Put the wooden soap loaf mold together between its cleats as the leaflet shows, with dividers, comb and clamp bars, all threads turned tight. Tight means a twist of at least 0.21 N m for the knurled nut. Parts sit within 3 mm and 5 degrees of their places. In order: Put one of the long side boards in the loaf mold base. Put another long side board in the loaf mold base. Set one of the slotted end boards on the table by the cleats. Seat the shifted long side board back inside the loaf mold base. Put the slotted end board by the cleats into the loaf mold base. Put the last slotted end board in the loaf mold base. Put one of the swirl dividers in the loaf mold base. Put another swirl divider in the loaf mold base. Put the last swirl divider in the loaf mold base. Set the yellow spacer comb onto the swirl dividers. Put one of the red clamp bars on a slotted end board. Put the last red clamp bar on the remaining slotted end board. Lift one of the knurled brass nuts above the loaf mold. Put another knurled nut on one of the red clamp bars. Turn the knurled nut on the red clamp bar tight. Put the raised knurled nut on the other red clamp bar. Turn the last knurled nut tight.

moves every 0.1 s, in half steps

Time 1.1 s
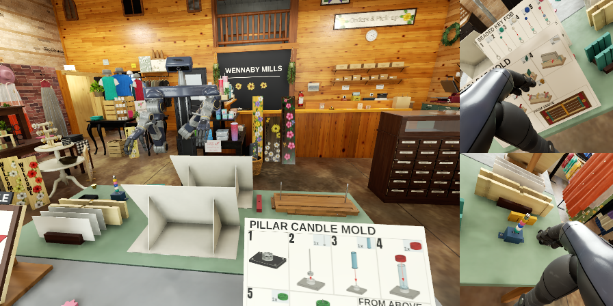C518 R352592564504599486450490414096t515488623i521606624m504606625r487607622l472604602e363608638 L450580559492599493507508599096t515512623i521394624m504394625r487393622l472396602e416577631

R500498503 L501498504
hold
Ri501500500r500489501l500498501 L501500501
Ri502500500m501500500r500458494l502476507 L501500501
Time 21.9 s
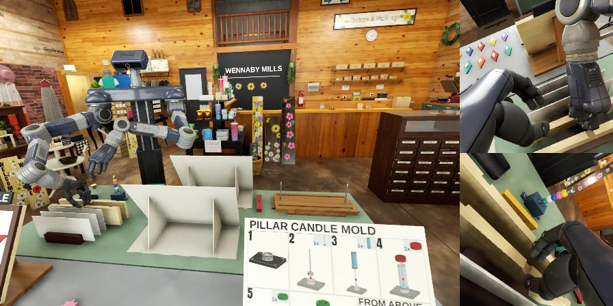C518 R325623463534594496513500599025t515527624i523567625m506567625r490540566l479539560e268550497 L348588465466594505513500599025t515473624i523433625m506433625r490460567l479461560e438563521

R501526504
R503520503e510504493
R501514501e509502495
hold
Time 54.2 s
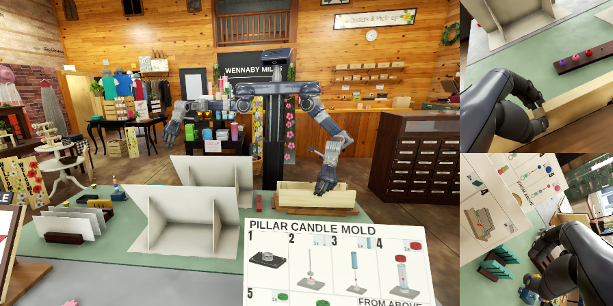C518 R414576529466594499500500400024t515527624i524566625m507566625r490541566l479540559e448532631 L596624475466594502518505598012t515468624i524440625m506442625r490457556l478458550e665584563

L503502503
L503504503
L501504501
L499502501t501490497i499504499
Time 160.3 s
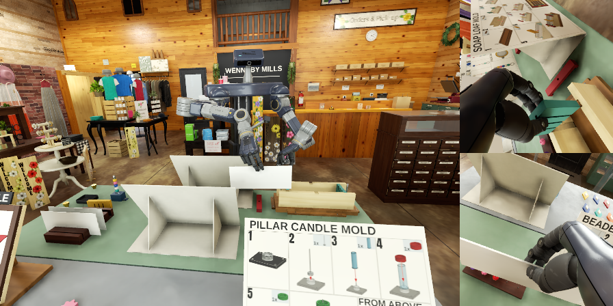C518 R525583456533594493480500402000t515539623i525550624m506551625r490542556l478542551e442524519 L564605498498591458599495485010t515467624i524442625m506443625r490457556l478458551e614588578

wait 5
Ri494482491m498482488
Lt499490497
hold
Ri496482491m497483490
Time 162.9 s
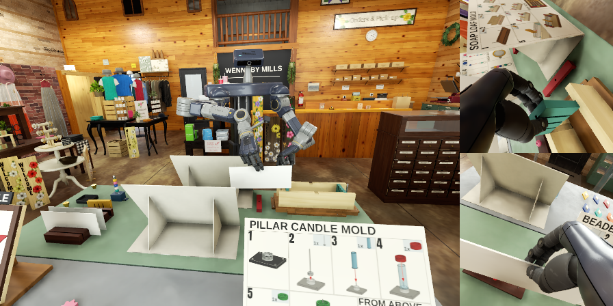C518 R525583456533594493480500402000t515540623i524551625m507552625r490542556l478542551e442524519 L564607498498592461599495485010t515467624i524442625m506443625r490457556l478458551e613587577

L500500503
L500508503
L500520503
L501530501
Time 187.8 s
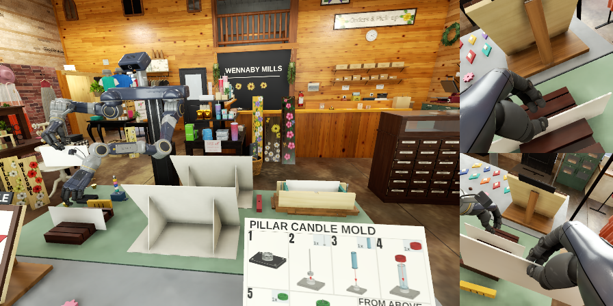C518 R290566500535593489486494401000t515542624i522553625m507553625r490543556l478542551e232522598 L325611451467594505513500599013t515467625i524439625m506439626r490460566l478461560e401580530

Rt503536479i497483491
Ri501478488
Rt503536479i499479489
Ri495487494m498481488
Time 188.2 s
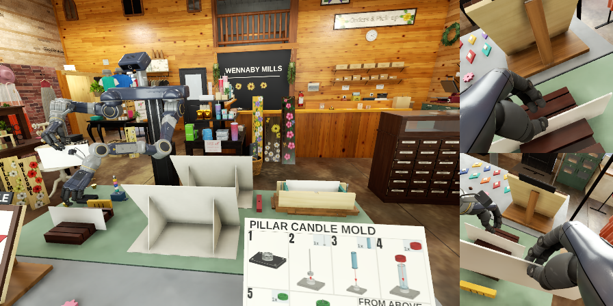C518 R290566500535593489486494401000t514541624i525552624m507553626r490543556l478542551e232522598 L325611451467594505513499599013t515467625i524439625m506439626r490460566l478461560e401580530

L503496503
hold
hold
hold
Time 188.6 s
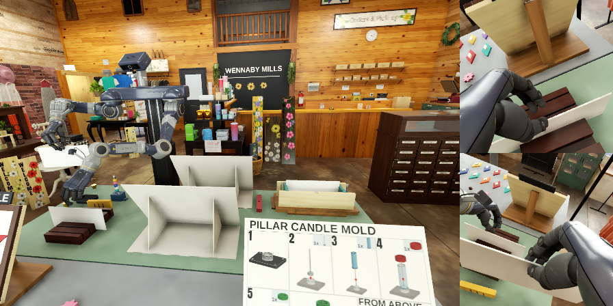C518 R290566500535593489486494401000t514542624i525553625m506554626r490543556l478542551e232522598 L325611451467594505513499599013t515467625i524439625m506439626r490460566l478461560e401580530

L503510503499500501500
L503520503
L503530503
L503534503
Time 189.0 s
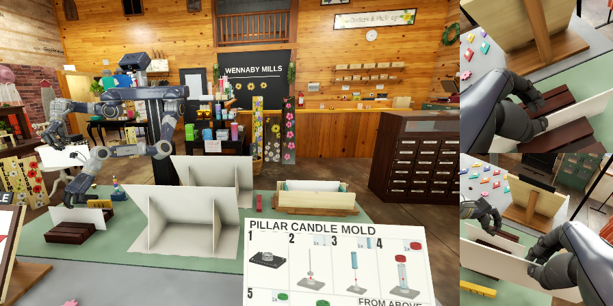C518 R290566500535593489486494401000t514542624i525553625m506554626r490543556l478542551e232522598 L325616451466594505513500599013t515467625i524439625m506439626r490460566l478461560e401582531

L503532503
L501526501
L503520503
L503514503
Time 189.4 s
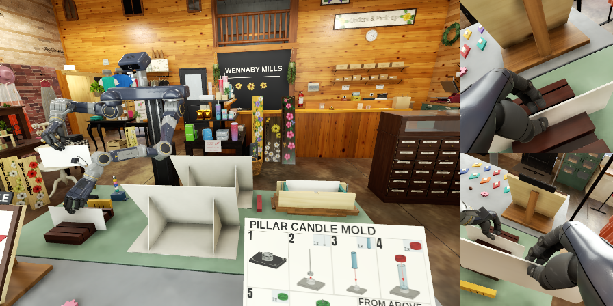C518 R290566500535593489486494401000t514542624i525553625m506554626r490543556l478542551e232522598 L325622451466594504513500599013t515467625i524439625m506439626r490460566l478461560e400583532

hold
Rt504536479i495486493
Lt500495500i500504500m500505500
Lt500494500m500506500
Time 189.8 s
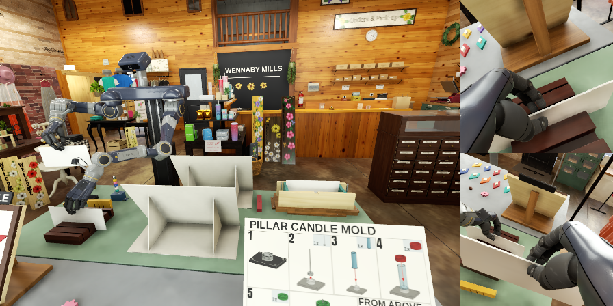C518 R290566500535593489486494401000t514542624i523554625m506553625r490543556l478542551e232522598 L325622451466594504513500599009t515465625i524441625m506441626r490460566l478461560e400583532

Ri496483492 Li500505500
Lt500495500i500505500m500506500
Lt500495500i500505500m500506500
Rt505536479i493490495m499479487 Lt500498500i500505500m500501500
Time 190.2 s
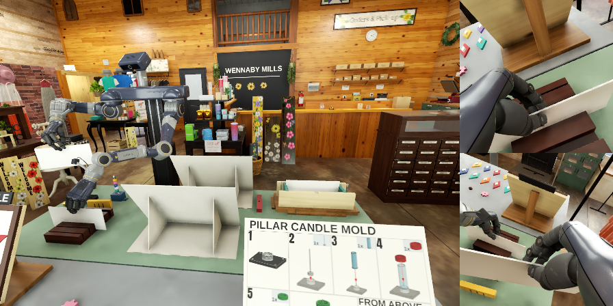C518 R290566500535593489486494401000t513542624i528551624m506554626r490543556l478542551e232522598 L325622451466594504513500599000t515461625i524446626m506446627r490460566l478461560e400583532

L503500503t501490496i499503498m500504497
Lt503475489i497509495m499511493r500500497l501499498
Rt506535480i495485493m499479487 Lt505463479i496516491m498518489
Ri495483492 Lt505462478i496518491m498519488r500500497l501499497
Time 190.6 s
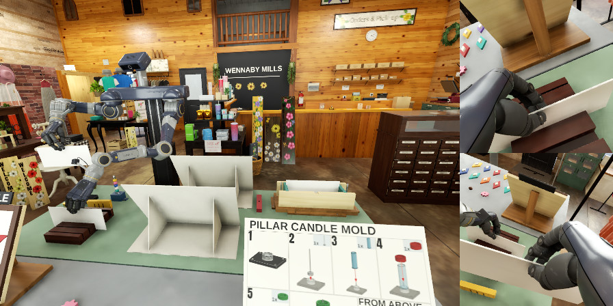C518 R290566500535593489486494401000t514542623i527553625m506554626r490543556l478542551e232522598 L325623451466594504513500599000t516458624i525447625m507447625r490460564l479460558e400583533

Lr500500497l501500498
Rt506536480i492487494m498478486 L501486501r500500497l500500498
L503468503r500500497l500500498
L506446503r500500497l500500498
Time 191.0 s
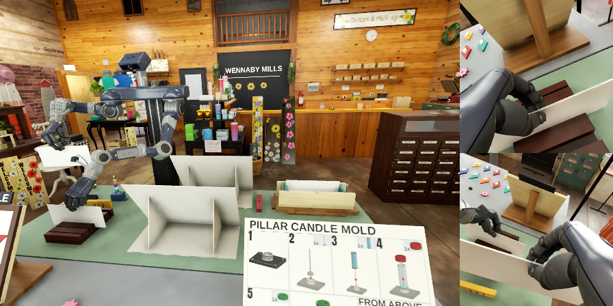C518 R290566500535593489486494401000t514542623i523554625m506554626r490543556l478542551e232522598 L325618451466594504513500599000t515458624i524447625m506447625r490460560l479460555e400583532

Rt507535480i496482491 L510430505e509484483
L522424512r500499497l500499498e518488487
L542428521e528500498
Ri499479490m498481488 L562440532500498500500e539514510
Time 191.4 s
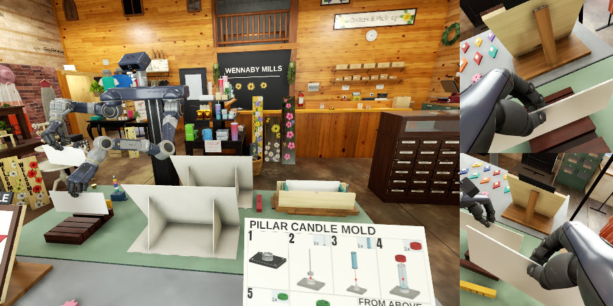C518 R290566500535593489486494401000t515542624i519555625m506552625r490543556l478542551e232522598 L331603454466594504513501599000t515458624i524447625m506447625r490459558l478459553e405582530

L580450540i495518491r499499499l500499498
L590454545500498500500
Rt503535480i496481491 L593454545500498500500
L593456545501498499500r500499499
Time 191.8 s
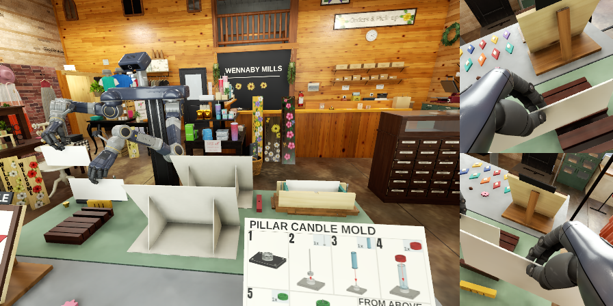C518 R290566500535593489486494401000t516542624i525553625m507553625r490543556l478542551e232522598 L350593463466594502510502599000t515458624i524447625m506447625r490459557l478458551e415588536

Ri495483492 L594456546501498499500
Ri494485492m498480487 L594456546
L594456546501498501500e540508520
L593458545500498500500e540504517
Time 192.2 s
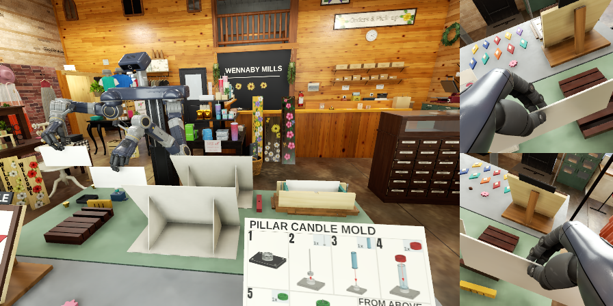C518 R290566500536593489486494401000t514542624i522554625m506553625r490543556l478542551e232522598 L370583473466594501508502600000t515458624i524447625m506447625r490458556l478458551e424591542

Ri496482491 L589458543501496499500
L576464538
L560472529
Ri495483492 L539482519
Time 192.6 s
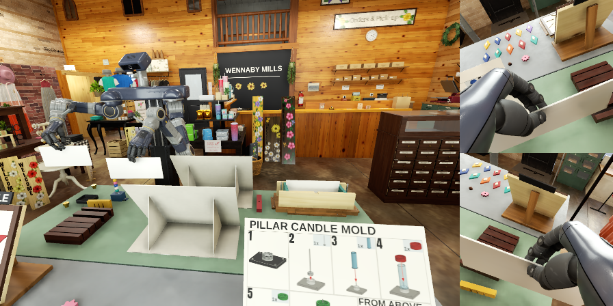C518 R290566500535593489486494401000t515542624i526553625m506553625r490543556l478542551e232522598 L385576480466594501507501600000t515458624i524447625m506447625r490458556l478458551e430592545

L517492509
L504498504
Ri501478489m499482489
hold
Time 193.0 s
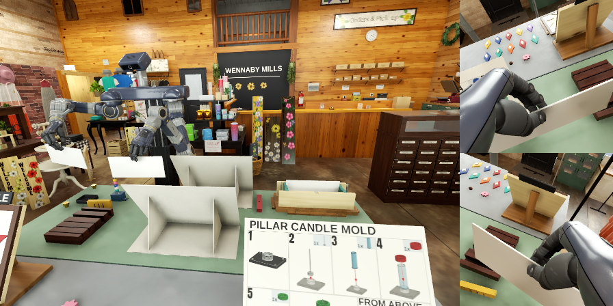C518 R290566500535593489486494401000t516542624i520555625m506551624r490543556l478542551e232522598 L386576481466594501507501600000t515458624i524447625m506447625r490458556l478458551e430591545

hold
Rt502535480i498480490
L503500500
Ri497482491
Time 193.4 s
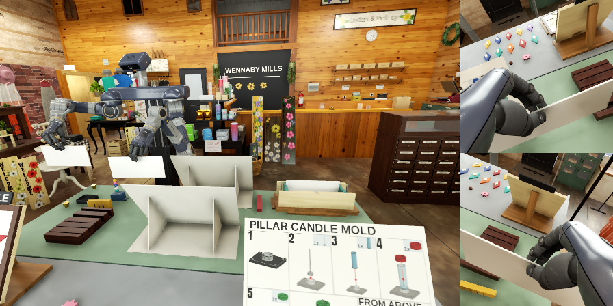C518 R290566500535593489486494401000t516541624i524553625m506552625r490543556l478542551e232522598 L386576481466594502507501600000t515458624i524447625m506447625r490458556l478458551e430591545

Ri496484492
hold
hold
Rt502535480i497482491m498481488
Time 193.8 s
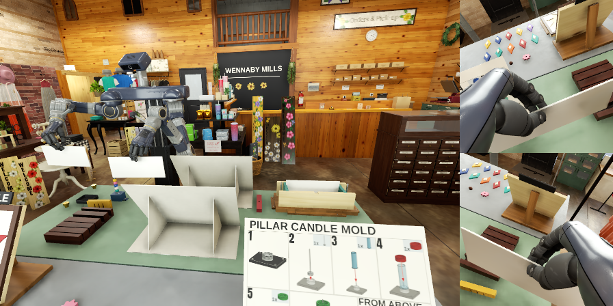C518 R290566500535593489486494401000t515542624i522554625m506552625r490543556l478542551e232522598 L386576480466594502507501600000t515458624i524447625m506447625r490458556l478458551e430591545

B500504500
B499510500
Ri495487494 B499515500
B499520500
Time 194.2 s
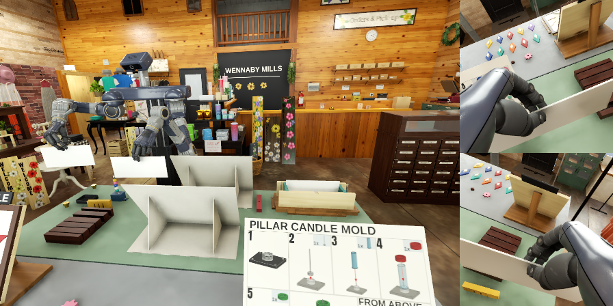C518 R294566500536593489486494401000t515541624i526553624m507553625r490543556l478542551e235522598 L391576480466594501507501600000t515458624i524447625m506447625r490458556l478458551e434591544

B498525500
B498530500
Ri495485493m498480487 B498534500
B497538500
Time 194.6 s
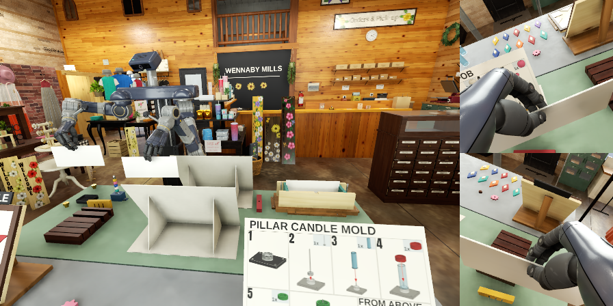C518 R308566499535593489486494401000t514542624i524553625m506553625r490543556l478542551e248522597 L405576479466594502507501600000t515458624i524447625m506447625r490458556l478458551e447591544

B497542501
B497547501
B497551500
B496554500
